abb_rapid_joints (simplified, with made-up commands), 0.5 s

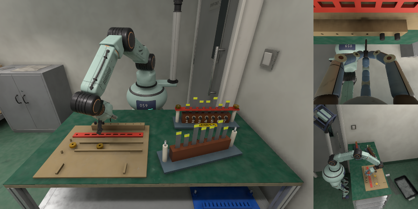R joints 15 54 69 -11 102 107, 410 -166 106, -77 0 -64, -32 -87 39, 8, tips 0 -14 146, 11 7 146, -7 4 144. Torso joints 313. Base. Camera 1039 66 493, -88 1 -47, 1 100 0
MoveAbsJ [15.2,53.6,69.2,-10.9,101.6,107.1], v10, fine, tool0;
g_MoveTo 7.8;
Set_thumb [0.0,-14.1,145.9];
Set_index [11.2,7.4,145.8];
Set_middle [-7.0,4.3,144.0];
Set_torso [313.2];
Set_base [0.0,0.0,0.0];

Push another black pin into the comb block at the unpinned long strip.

MoveAbsJ [10.5,42.0,83.3,-4.4,83.3,107.9], v150, fine, tool0;
g_MoveTo 0.0;
Set_thumb [0.0,-9.7,144.0];
Set_index [6.9,1.8,142.7];
Set_middle [-6.1,3.7,143.6];
